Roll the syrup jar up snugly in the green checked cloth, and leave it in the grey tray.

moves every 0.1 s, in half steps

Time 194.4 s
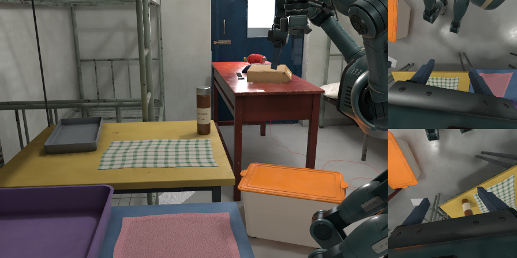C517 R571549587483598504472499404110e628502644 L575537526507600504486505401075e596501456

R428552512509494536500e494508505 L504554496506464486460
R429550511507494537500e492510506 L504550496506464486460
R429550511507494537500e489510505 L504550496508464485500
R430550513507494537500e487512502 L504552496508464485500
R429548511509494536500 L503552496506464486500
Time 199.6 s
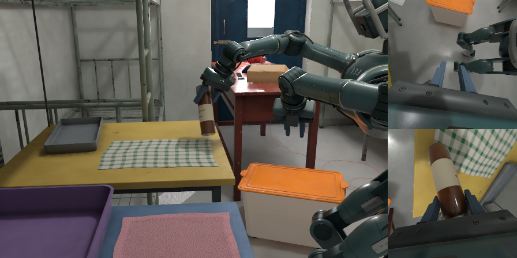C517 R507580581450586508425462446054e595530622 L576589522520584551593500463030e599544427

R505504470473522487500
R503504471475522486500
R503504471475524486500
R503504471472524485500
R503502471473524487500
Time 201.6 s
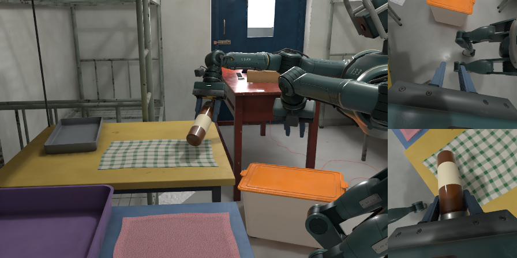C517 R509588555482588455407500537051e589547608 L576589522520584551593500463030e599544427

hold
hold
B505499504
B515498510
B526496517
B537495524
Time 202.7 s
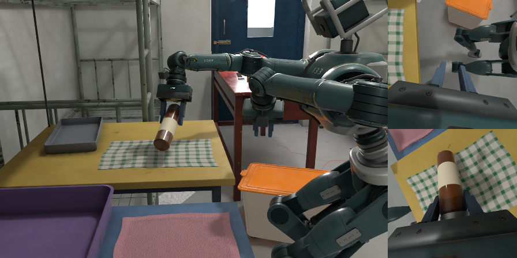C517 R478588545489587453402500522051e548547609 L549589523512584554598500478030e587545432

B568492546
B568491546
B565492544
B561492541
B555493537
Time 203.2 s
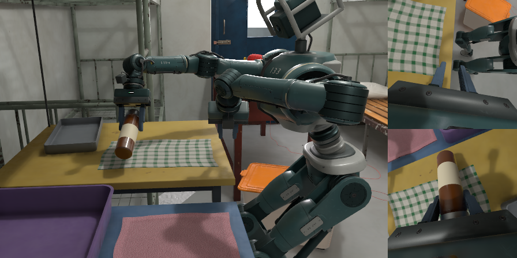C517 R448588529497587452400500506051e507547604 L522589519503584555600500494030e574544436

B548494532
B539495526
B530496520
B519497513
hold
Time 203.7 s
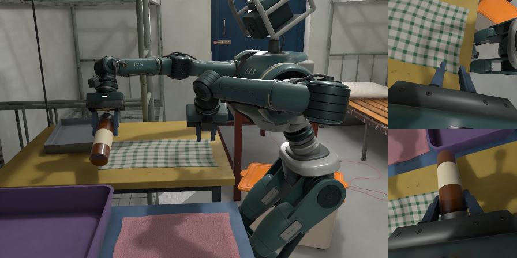C517 R434588518502588452400500497051e485547598 L508589515498584555600500503030e567544437

hold
hold
hold
hold
hold
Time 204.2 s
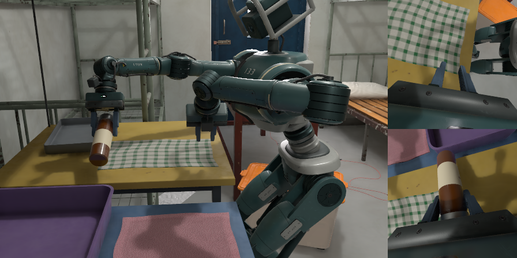C517 R433588518502587452400500497051e485547598 L507589515498584555600500503030e567544437

hold
R520498512
R540500527
R550500537
R560500539
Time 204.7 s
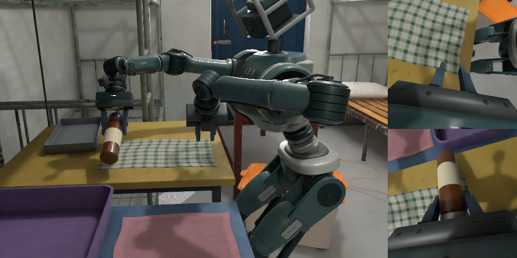C517 R440588522501587451400499497051e481545612 L507589515498584555600500503030e567545437

R573502546
R582502551
R583502554
R583502552
R583502552
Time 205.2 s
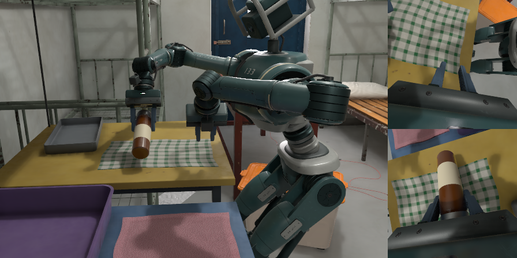C517 R460589536501587451400499497051e481540635 L507589515498584555600500504030e567545437

R582502551
R579502550e518480558
R557502536
R527498518
hold
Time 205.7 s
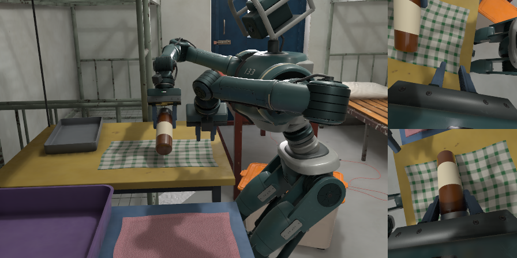C517 R476590546502587452400500496051e484537648 L507589515498584555600500504030e567545437

hold
R499498498
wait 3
R502496499
hold
hold
R500498500
R500502500
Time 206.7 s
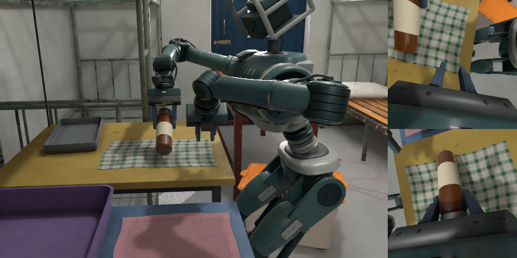C517 R476591546502587452400500496051e484537648 L507589515498584555600500504030e567545437

R501514502
R500526504
R498530510
R500530513
R501528515
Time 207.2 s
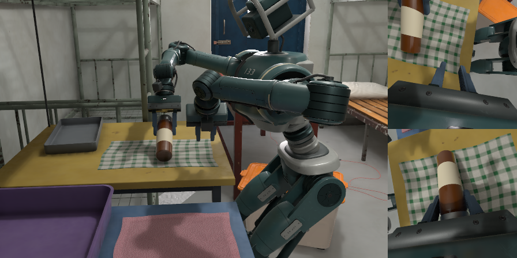C517 R476597547501586450400499496051e484540649 L507589515498584555600500504030e567545437

R500534518
R499536516
R500534513
R501534511
R501528506
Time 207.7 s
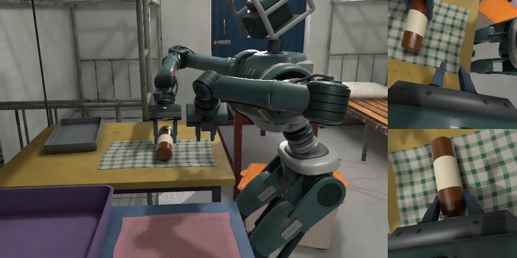C517 R476606551502587450400500496051e484545652 L507589515498584555600500504030e567545437

R500516504
hold
hold
R500502500504500500517
hold
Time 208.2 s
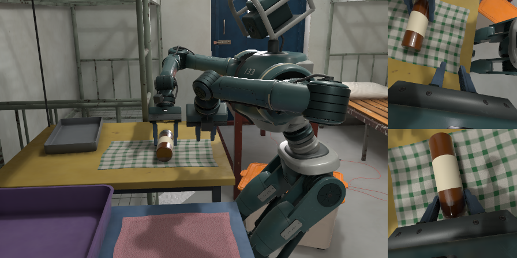C517 R476607551502587451400500496060e483546652 L507589515498584555600500504030e567545437

R502500499
hold
hold
hold
R500498500
R499470512
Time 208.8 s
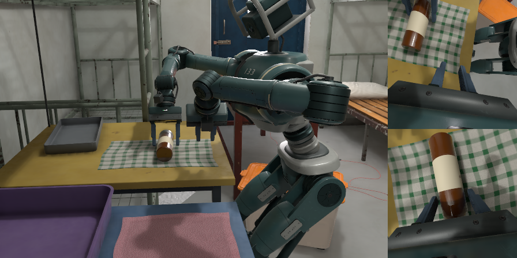C517 R476607551502588452400500496068e483545651 L507589515498584555600500504030e567545437

R499430530500500500462e519466533
R523422537e526456543
R557444534504500500500
R587474526509500500500
R602494520509500500500 L500502500
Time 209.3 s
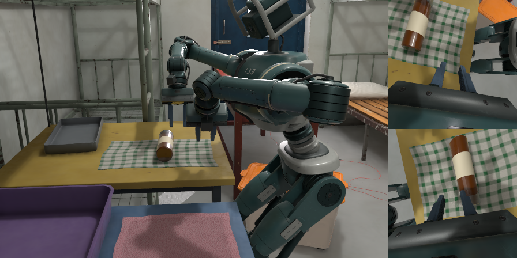C517 R489593559501589455400499496031e489535659 L507589515498584555600500503030e567544437

R602512520509500500500 L501524520
R595528519508500498500e504476487 L500556545
R569552517506500499500 L501574551
R543572514 L501580542502498499500
R519570511 L499568525
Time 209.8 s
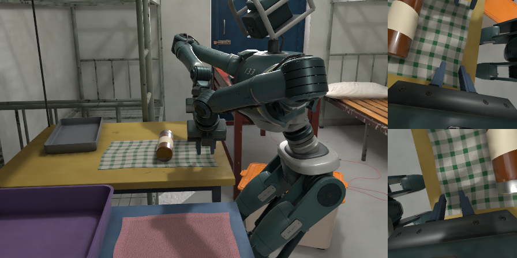C517 R508605564501592460400500497030e488533656 L508605524498583555600499504030e556533440

R507552505 L498548510
R503530501 L501526502
hold
hold
hold
R493506504502500499491 L494506501497500499491
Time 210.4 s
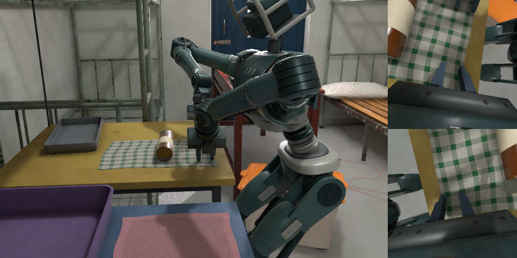C517 R508609564501591459400500497030e487537656 L507609525498583556600500504030e552533441

R487506505502500499490 L487504502497500499490
R483504502500500500490 L485504501498500501490
R485504501501500502490 L486504498500500500490
R487504500503500501492 L487504497500500500491
R489504501502500499495 L490504498500500500495
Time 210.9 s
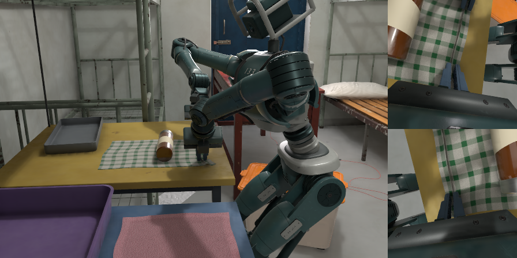C517 R505609564501591459400500496007e487537657 L505609525498583556600500504008e549532442

hold
R494496501 L496496500
R488468499 L493468499
R479438499e518464513 L487438500
R473424500 L478424500
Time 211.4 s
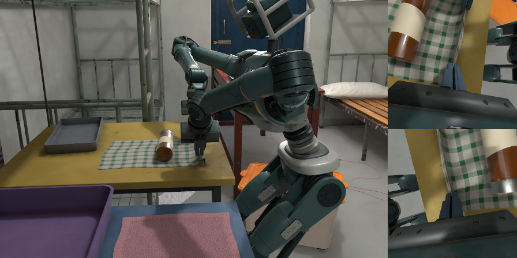C517 R502603564502591460400500497002e489534659 L502603525498583555600500504002e551530443

R463426498 L465428497
R452434498 L452434498
R443446498 L443446498
R432460499 L431460497
R425474498 L424474496
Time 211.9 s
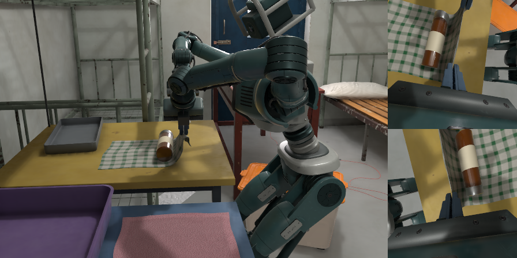C517 R491588564502592460400500496002e492531662 L491587525498583555600500504002e546523447

R420490498 L421492495498500501500
R420506498e488512486 L421508495
R426528499 L426528495
R432544499 L432544494
R435554499 L435552495
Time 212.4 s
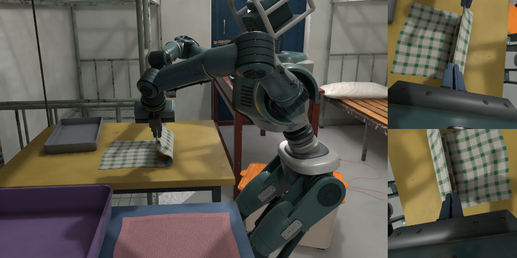C517 R471589563502591460400501496002e488536658 L471589524498583555600500503002e531523454

R439550499 L439550495
R462532501 L460532496
R486514503
hold
R501502502501500502500
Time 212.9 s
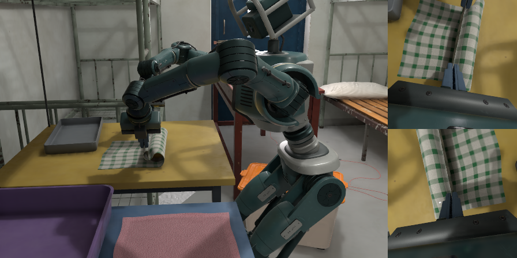C517 R461597563502591459400500496002e486541656 L461597524498583555600500503002e524526457

hold
hold
R500500500500500500512 L501500497500500500512
R496498500 L496500496
R489498501500500500526 L489498496498500501524
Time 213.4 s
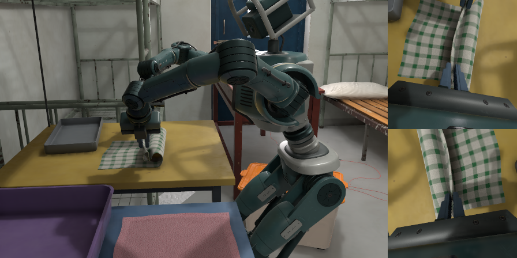C517 R460597563502591459400500496011e486541656 L461597524498583556600500503013e523526457

R487496500 L486496498
R490490498501500502523 L489490501500500500521
R512474494501500506500 L514476506500500504500
R541462488499500512500 L542462512499500512500
R568470488500500518500 L567470518497498520500
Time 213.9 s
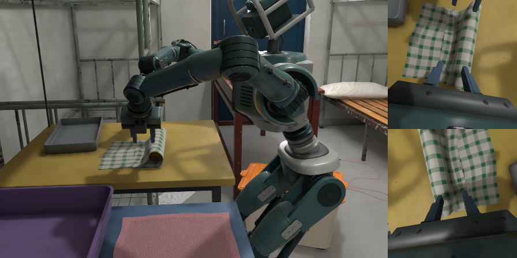C517 R462592562498591459400496496043e487538656 L462592525495583555600504503043e527523456

R581490488500500522500e518456509 L579490518496498522500
R585502486499500525500e517454498 L586504519497500524500
R580508486498500523500 L581510519497500521500
R555528493498500514500 L555528515498500514500
R528548497499500507500 L526546507e499504498
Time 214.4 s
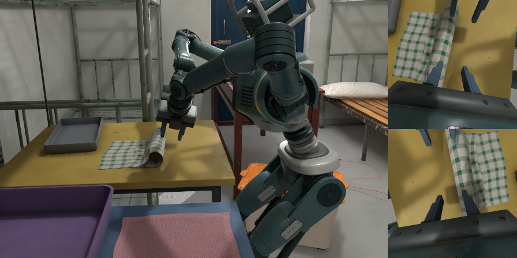C517 R482593559480589459403476496043e490529656 L482593529478582552597524504043e543518451

R508562498 L507560501
R499556498 L500556500500500500500
R479528499 L482528500
R460496500 L463496498
R451480500e504492503 L451482496
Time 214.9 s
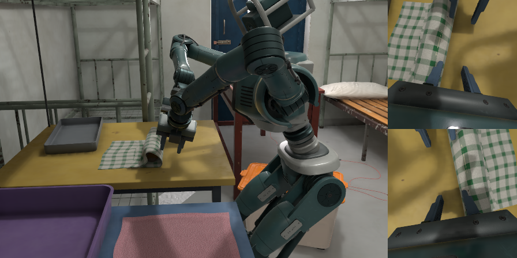C517 R479602558479589458403475496043e487534654 L479602529477582552597524504043e537520453

R450480498 L447480498
R445484498 L443484498
R441490499 L440488497
R439494499 L440494497
R439500499 L440502497
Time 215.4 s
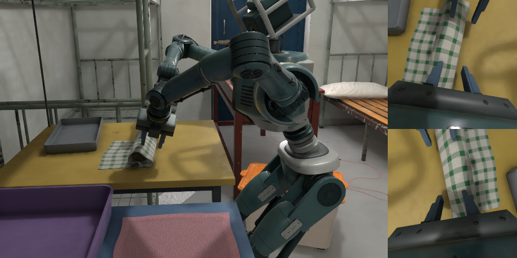C517 R464598558479588458403475496043e487534654 L464598529477582552597525504043e529523455

R439506499 L440508497
R441510499 L442512496
R444504499 L444506495
R447496498 L446496496
R445486498 L445486497
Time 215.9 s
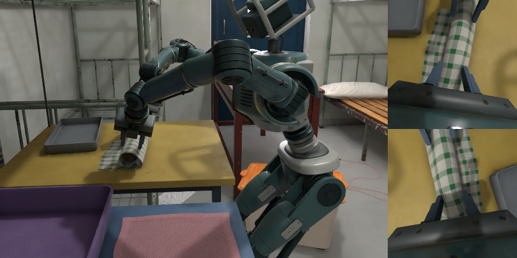C517 R450598558479589459403475496043e485538651 L450598528478582553597524504043e520527460

R445486498 L445486497498500501500
R441492499 L442492496
R443496498 L445496497
R463498498 L463498498
hold
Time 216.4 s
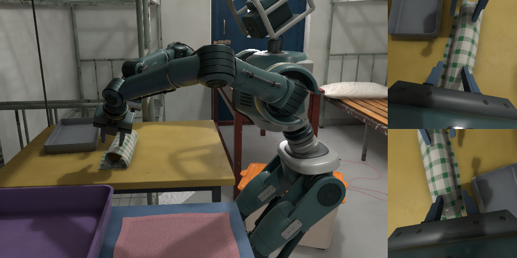C517 R435595557479589458403476496043e483541646 L435595528478582552597524504043e512529466

hold
hold
hold
R516484483508504503489e503466474 L511476472
R534470465519506506500e505446453 L525454443
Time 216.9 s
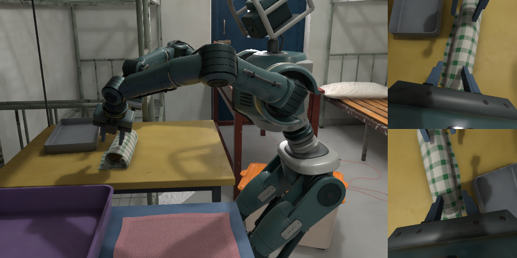C517 R437593555478590462403475497038e483539645 L436592524477582552597524504043e514529464

R555474445526508511500e507440429 L537452423
R562496442529508512500 L543470417
R558516446526508511500 L544480415
R546530459522508507500 L544482415
R528546475513504504500 L547480416
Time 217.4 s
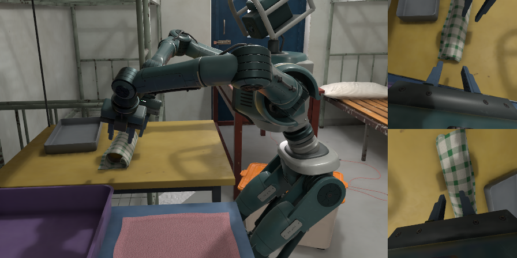C517 R452596542468593485406467497032e485528624 L448584502477582552597525504043e531529451

R504554491 L543482422
R479534499 L527490451
R458504501
R444488499
R441490499
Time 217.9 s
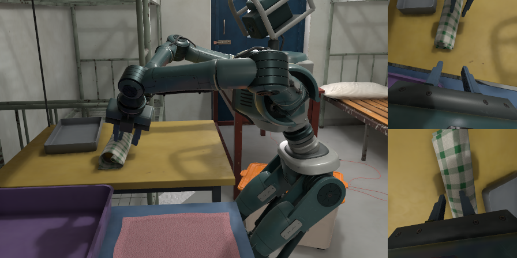C517 R443600541467593485406466497032e483532620 L453582493477582552597525504043e539531446

R441498499 L500500500
R443502498
R444500499
R445496498 L498502501502500499500
R443492498
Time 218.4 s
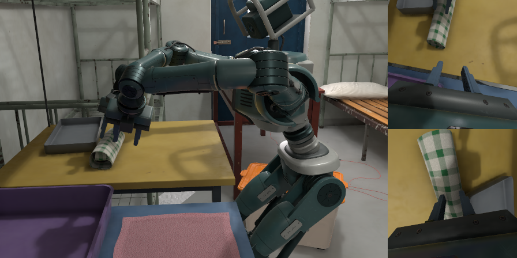C517 R428598541467593486406466496032e482537615 L453582493477582552597524504043e539531446

R443490498
R442494500
R445498498500500500540
R472490498500500500540
R504484498500500500540
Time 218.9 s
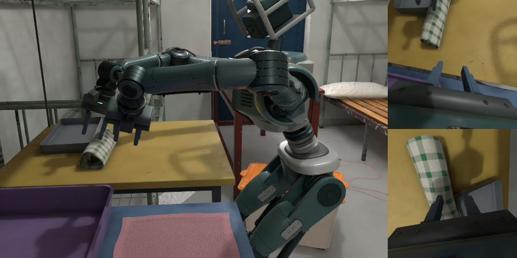C517 R417595540468594485406467496048e483542606 L453582493477582552597524504043e539531446

R535492498499500503538
R551504499
R537508502500500500500
hold
R502500499 L499500498
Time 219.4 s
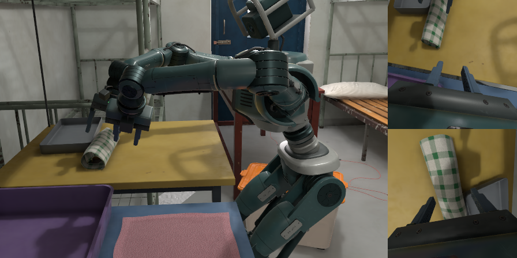C517 R425595540467593485406466497082e482538613 L453582493477582552597524504043e539531446

hold
L500500500
hold
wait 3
R499498503
hold
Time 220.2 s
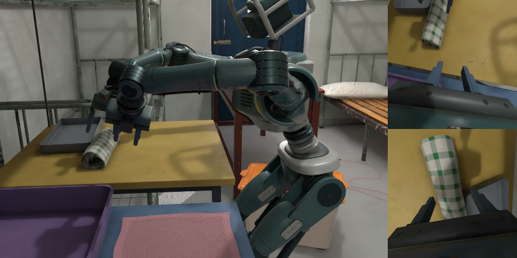C517 R425595540467593485406466497082e482538613 L453582493477582552597524504043e539531446

hold
hold
R506514499
R511528499
R504538500
R493538499e497516495
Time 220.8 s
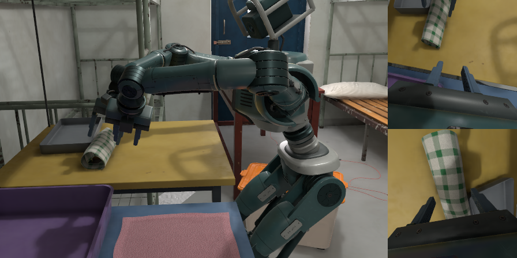C517 R426599540467593485406466497082e482540613 L453582493477582552597524504043e539531446

R487540500e497520490
R486538498e498520487
R491524500
hold
hold
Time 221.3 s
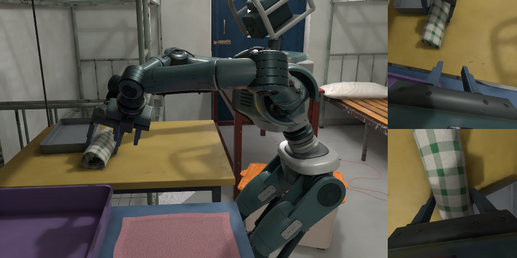C517 R423606540467593485406467497082e481543611 L453582493477582552597524504043e539531446

R500502500500500500460
hold
hold
hold
hold
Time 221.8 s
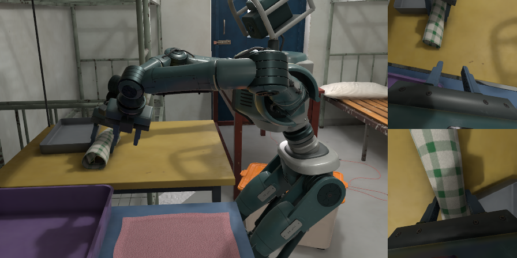C517 R423607540467593485406467497056e481543611 L453582493477582552597524504043e539531446

hold
hold
hold
R500466500
R498432501
R489410510499500503500
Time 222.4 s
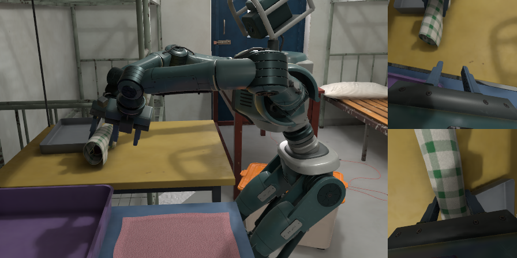C517 R423600540468593485406467496055e482540611 L453582493477582552597524504043e539531446

R480418523499498503500
R461448547500498504500
R446480566501496506500
R436500577499496507500
R434504578498496505500
